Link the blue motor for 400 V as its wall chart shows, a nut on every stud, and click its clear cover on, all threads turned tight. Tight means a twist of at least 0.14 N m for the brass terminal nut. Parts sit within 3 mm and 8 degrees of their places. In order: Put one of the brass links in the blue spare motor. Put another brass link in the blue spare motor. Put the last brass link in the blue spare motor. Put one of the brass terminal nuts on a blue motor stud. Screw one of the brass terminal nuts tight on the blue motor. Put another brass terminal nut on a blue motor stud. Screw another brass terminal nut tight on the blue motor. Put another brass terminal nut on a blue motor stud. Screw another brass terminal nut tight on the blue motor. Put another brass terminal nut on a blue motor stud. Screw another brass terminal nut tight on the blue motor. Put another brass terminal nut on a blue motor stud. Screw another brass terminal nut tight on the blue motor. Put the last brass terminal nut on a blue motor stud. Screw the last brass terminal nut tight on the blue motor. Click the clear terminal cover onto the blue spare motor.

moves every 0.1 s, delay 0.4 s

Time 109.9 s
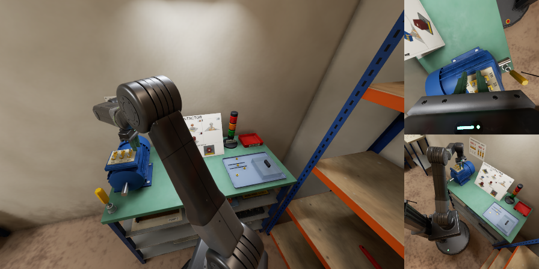C537 R421624386500600500495500400021e474529319

R563516502500471499500
R563517502500471500500
R563517502500471500500
R562518502500471499500
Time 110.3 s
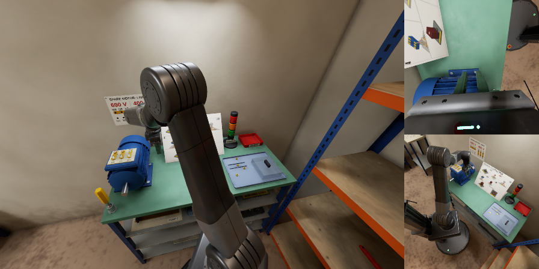C537 R448630388500600500534500406021e486524318

R561519502500471499500
R562520502500472500500
R562521502500473500500
R561522502501474499500
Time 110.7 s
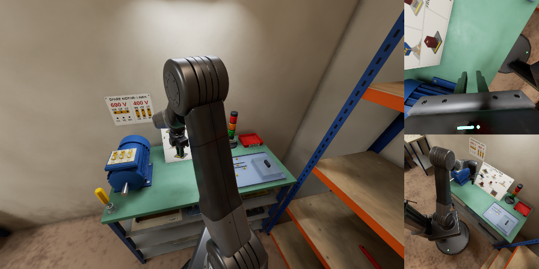C537 R471637389499600500567500425021e494522319

R560522503501475499500
R560523503500476499500
R560525502500477499500
R559526502500478499500
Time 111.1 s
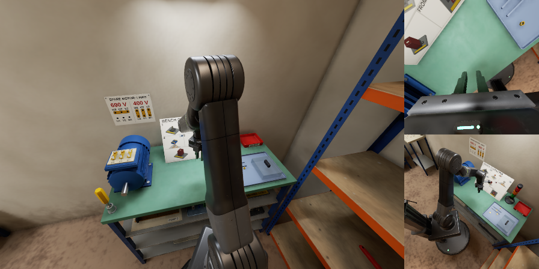C537 R497646390499600499591500458021e502522324

R558528502500479500500
R556531502501480500500
R551533502501482499500
R544533502500485499500
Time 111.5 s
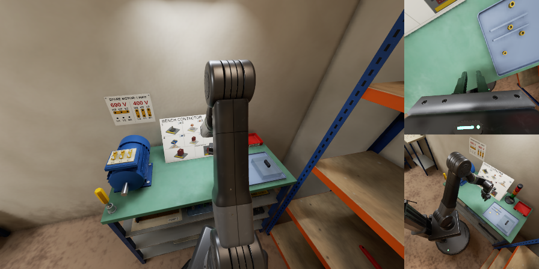C537 R526658391500600500600500496021e514527335

R529529502500488499500
R515523500500491499500
R505512500
hold
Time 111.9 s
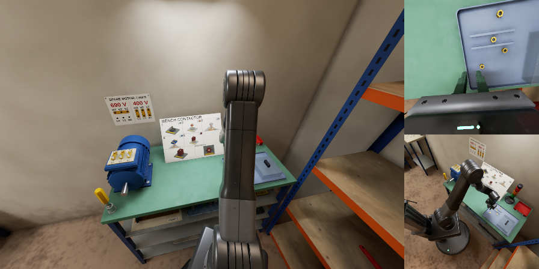C537 R548672392500600500598501522021e526535347

R500499500501500500500
hold
hold
hold
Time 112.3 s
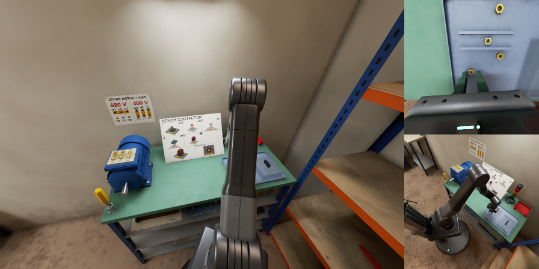C537 R552679392500600499595500530021e529540352

hold
R499500499
R498500499
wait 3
R500504499500499500500
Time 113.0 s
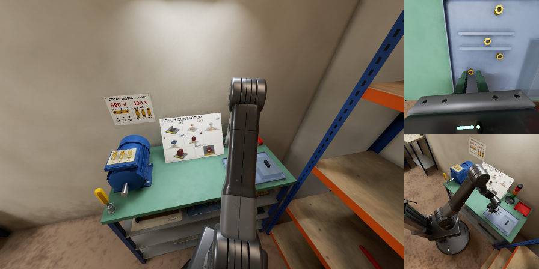C537 R551679393500600500595500530021e529540352

R500508499
R500510499
R500508499
R500505499
R500502499
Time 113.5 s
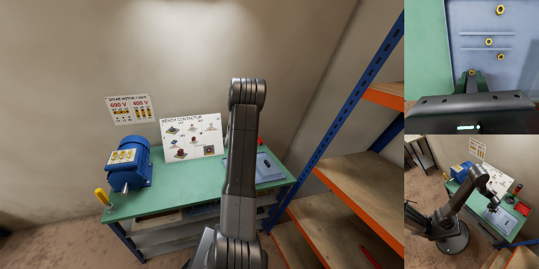C537 R551679393500600500595500530021e529540352

hold
R500499499500500500479
hold
hold
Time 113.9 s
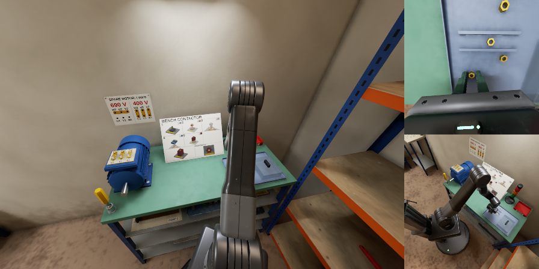C537 R551683392500600500595500531021e529543355

hold
hold
hold
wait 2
R500488499
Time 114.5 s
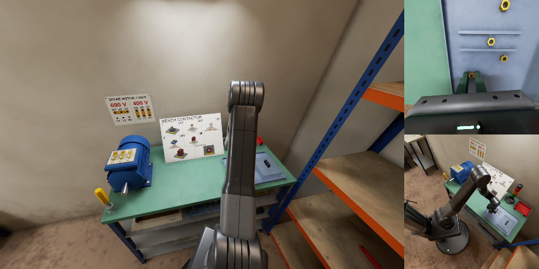C537 R551683392500600500595500531012e529543355

R499475499500499500500
R492460499500493500500
R482453499500484500500
R467454498500474500500
R455460497500467500500
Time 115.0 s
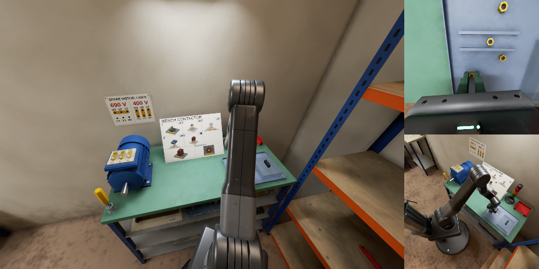C537 R551678392500600500595500531012e529539351

R447466497500462500500
R444469497500460501500
R443472497499458501500
R442473497500456500500
